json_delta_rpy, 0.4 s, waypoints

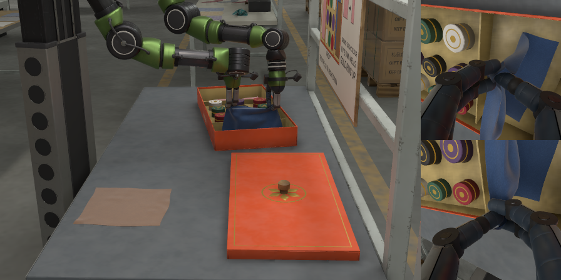R 469 128 943, -19 39 -90, 39 -81 -43, 0, tips 0 6 140, 12 5 144, -12 15 144. L 603 195 921, -19 40 -90, 38 -81 -44, 0, tips 0 13 142, 12 3 145, -12 -1 142. Base. Camera 1005 -1657 1480, -30 89 -34, 95 32 -2

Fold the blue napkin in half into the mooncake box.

{"right": {"position": {"x": -8.1, "y": 17.1, "z": -18.5}, "rotation": {"roll": 0.4, "pitch": -0.4, "yaw": 0.0}, "thumb": {"thumb_x": 0.0, "thumb_y": 13.3, "thumb_z": -9.6}, "index": {"index_x": 0.0, "index_y": -14.2, "index_z": -7.2}, "middle": {"middle_x": 0.0, "middle_y": -9.3, "middle_z": -3.6}}, "left": {"position": {"x": -6.4, "y": 13.0, "z": -15.4}, "thumb": {"thumb_x": 0.0, "thumb_y": -16.5, "thumb_z": -8.1}, "index": {"index_x": 0.0, "index_y": 16.4, "index_z": -9.0}, "middle": {"middle_x": 0.0, "middle_y": 5.3, "middle_z": -2.5}}, "base": {"forward": 0.0, "left": 0.2, "turn_left": 0.0}}
